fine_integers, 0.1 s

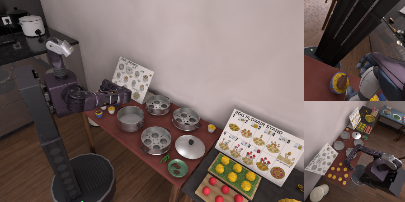R 257 126 91, 0 0 -100, -100 4 0, 30, tips 12 10 91, 13 68 91, 5 37 62, -8 34 55, -18 33 50. Base. Camera -71 -1013 1044, 47 64 -61, 83 -56 4
25734,12607,9056,21776,-22609,64,2982,1244,1009,9079,1293,6836,9126,523,3665,6247,-794,3383,5529,-1802,3278,4981,0,0,0

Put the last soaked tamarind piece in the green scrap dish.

25697,12603,5963,22072,-22316,51,2988,1241,976,9095,1295,6840,9121,524,3666,6258,-794,3386,5535,-1783,3326,4945,0,-1,0
